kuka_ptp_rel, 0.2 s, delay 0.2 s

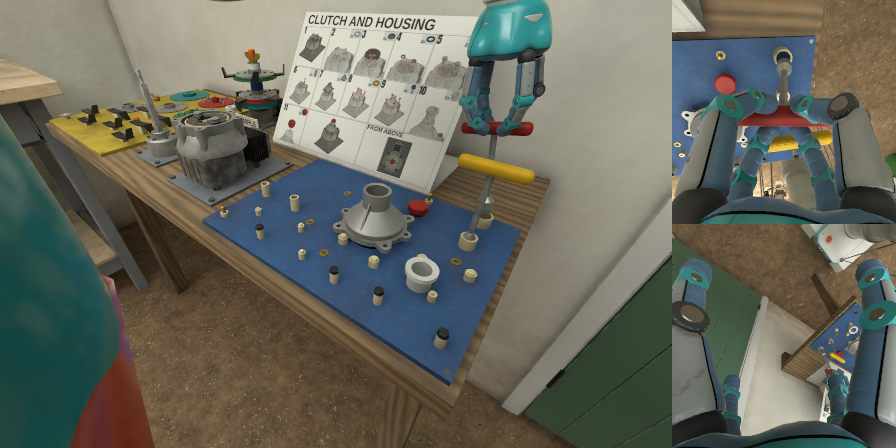R joints 121 70 -78 96 127 -109 -32, 383 -249 1301, 0 0 -100, 0 100 0, 126, tips 0 -73 123, 72 0 123, 0 72 123, -72 0 123. L joints 65 43 -52 80 -100 90 9, 543 200 962, 2 -17 -99, 81 -58 12, 18, tips 0 16 122, 16 0 122, 0 -16 123, -15 0 122. Torso joints 483. Base. Head 47 37. Camera 136 64 1090, 54 58 -61, 73 -68 0

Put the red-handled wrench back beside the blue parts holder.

L: PTP_REL {A1 0.16, A2 -0.77, A3 -0.29, A4 -1.51, A5 -0.31, A6 -0.42, A7 -0.74}
L: GRIP(3.2)
